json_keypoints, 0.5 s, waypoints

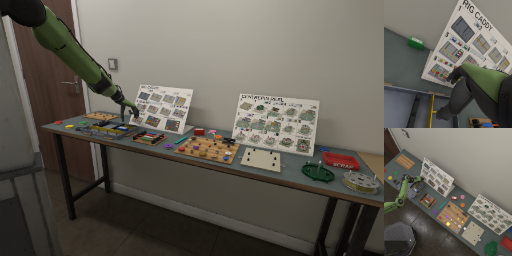R 450 -610 75, -2 -4 -100, 17 -98 4, 78, tips 15 0 124, 23 93 126, 6 93 125, -10 40 66. Base. Camera -809 -153 455, 75 -58 -32, -60 -80 3
{"arm": {"points": [452.2, -605.6, 194.8, 441.5, -562.3, 73.2, 458.4, -658.5, 76.7], "thumb": [15.2, 0.1, 124.5], "index": [23.3, 92.7, 125.8], "middle": [6.3, 93.0, 125.1], "ring": [-9.9, 40.2, 65.7]}, "base": [0.0, 0.0, 0.000]}

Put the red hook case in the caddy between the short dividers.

{"arm": {"points": [450.5, -606.2, 194.8, 439.8, -562.7, 73.2, 456.7, -659.2, 76.7], "thumb": [15.2, -0.2, 124.5], "index": [23.3, 92.9, 125.7], "middle": [6.3, 93.2, 125.1], "ring": [-9.9, 41.0, 65.2]}, "base": [-0.6, 0.0, -0.137]}
